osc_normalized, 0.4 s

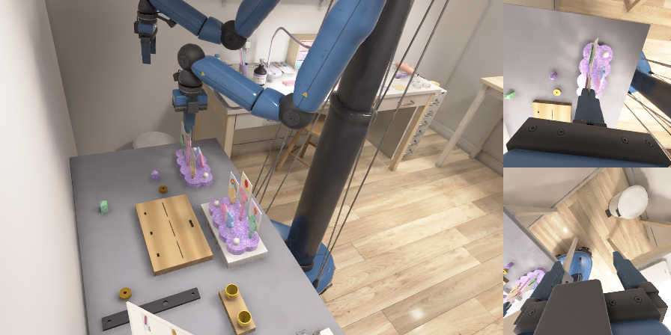R 539 -374 249, 0 0 -100, -14 -99 0, 94. L 408 -2 169, 0 -1 -100, -98 -19 0, 0. Base. Camera 464 910 742, -23 -76 -61, -97 18 14

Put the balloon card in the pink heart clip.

[0.000, 0.000, 0.000, 0.000, 0.000, 0.000, -1.00, -0.003, 0.002, -0.031, 0.000, 0.000, 0.000, 1.00, 0.000, 0.000, 0.000]
